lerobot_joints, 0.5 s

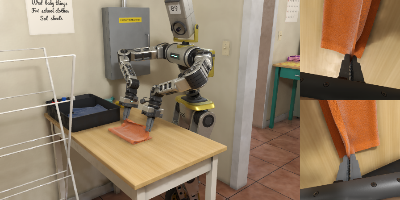R joints 88 14 -116 100 63 -60 -8, 434 -4 56, 30 8 -95, 92 25 31, 4. L joints 81 54 -114 126 46 -71 10, 375 213 56, 31 8 -95, -92 -24 -32, 4. Torso joints 470. Base. Camera 901 1529 631, -36 -89 -28, -92 38 -1
{"right_j1.pos": 87.5, "right_j2.pos": 14.1, "right_j3.pos": -116.2, "right_j4.pos": 99.6, "right_j5.pos": 62.6, "right_j6.pos": -60.2, "right_j7.pos": -7.7, "right_grip.pos": 3, "left_j1.pos": 80.8, "left_j2.pos": 54.0, "left_j3.pos": -113.7, "left_j4.pos": 126.0, "left_j5.pos": 46.3, "left_j6.pos": -70.7, "left_j7.pos": 9.6, "left_grip.pos": 4, "t1.pos": 470.4, "forward.pos": 0.0, "left.pos": 0.0, "turn_left.pos": 0.0}

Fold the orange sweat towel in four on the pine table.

{"right_j1.pos": 84.8, "right_j2.pos": 13.8, "right_j3.pos": -117.4, "right_j4.pos": 99.1, "right_j5.pos": 61.4, "right_j6.pos": -59.7, "right_j7.pos": -7.0, "right_grip.pos": 2, "left_j1.pos": 77.6, "left_j2.pos": 53.0, "left_j3.pos": -114.6, "left_j4.pos": 124.4, "left_j5.pos": 45.2, "left_j6.pos": -68.9, "left_j7.pos": 10.3, "left_grip.pos": 0, "t1.pos": 470.4, "forward.pos": 0.0, "left.pos": 0.0, "turn_left.pos": 0.0}
